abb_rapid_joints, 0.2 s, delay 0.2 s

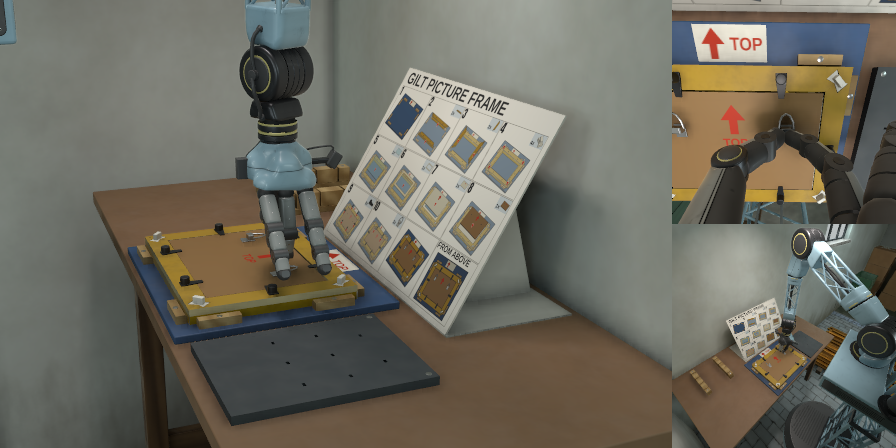R joints 14 59 3 122 54 -3 31, 534 -92 63, 0 0 -100, -12 -99 0, 0, tips 0 -10 177, 30 127 155, 0 10 178, -30 126 156. Torso joints 819. Base. Camera 25 -1308 538, 42 85 -31, 90 -45 0
MoveAbsJ [13.7,59.5,2.8,122.2,54.2,-2.9,30.6], vmax, fine, tool0;
g_MoveTo 0.0;
Set_thumb [0.0,-10.0,177.2];
Set_index [30.3,126.8,155.0];
Set_middle [0.0,9.6,177.6];
Set_ring [-30.3,126.0,155.7];
Set_torso [818.6];
Set_base [0.0,0.0,0.0];

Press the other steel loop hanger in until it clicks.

MoveAbsJ [-0.3,56.5,0.8,123.8,60.0,-0.7,35.7], vmax, fine, tool0;
Set_thumb [0.0,-10.8,175.2];
Set_index [30.3,127.6,154.2];
Set_middle [0.0,6.1,175.5];
Set_ring [-30.3,125.9,155.7];
Set_torso [819.6];
Set_base [-0.1,0.0,0.0];
